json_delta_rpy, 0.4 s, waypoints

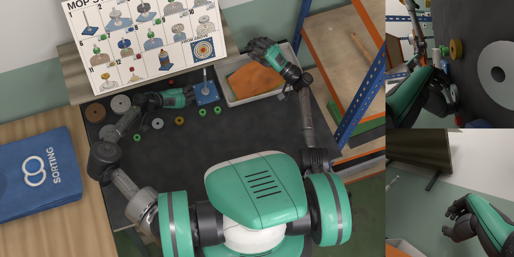R 710 -119 134, 62 71 -34, 27 21 94, 20, tips 15 29 124, 21 64 125, 4 65 125, -12 64 122, -28 67 109. L 633 147 15, 72 -28 -64, 34 94 -3, 43, tips 15 -18 124, 20 -78 125, 4 -75 125, -12 -76 122, -28 -78 109. Base. Camera -278 143 1709, 41 -1 -91, -12 -99 -4

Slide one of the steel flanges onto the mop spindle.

{"right": {"position": {"x": 0.8, "y": 0.1, "z": -0.4}, "thumb": {"thumb_x": 0.0, "thumb_y": -0.1, "thumb_z": 0.4}, "index": {"index_x": 0.0, "index_y": 0.2, "index_z": 0.0}, "middle": {"middle_x": 0.0, "middle_y": 0.1, "middle_z": 0.0}, "ring": {"ring_x": 0.0, "ring_y": 0.2, "ring_z": 0.1}, "little": {"little_x": 0.1, "little_y": -0.1, "little_z": 0.0}}, "left": {"position": {"x": 0.7, "y": -0.3, "z": -3.4}, "rotation": {"roll": 0.4, "pitch": 0.1, "yaw": 0.0}, "grip": 0.38, "thumb": {"thumb_x": 0.0, "thumb_y": -4.0, "thumb_z": 0.0}, "index": {"index_x": 1.1, "index_y": 4.2, "index_z": 0.0}, "middle": {"middle_x": 0.0, "middle_y": 3.4, "middle_z": 0.0}, "ring": {"ring_x": 0.0, "ring_y": 6.1, "ring_z": 0.0}, "little": {"little_x": -0.1, "little_y": 6.5, "little_z": 0.0}}, "base": {"forward": -0.1, "left": -0.2, "turn_left": 0.0}}
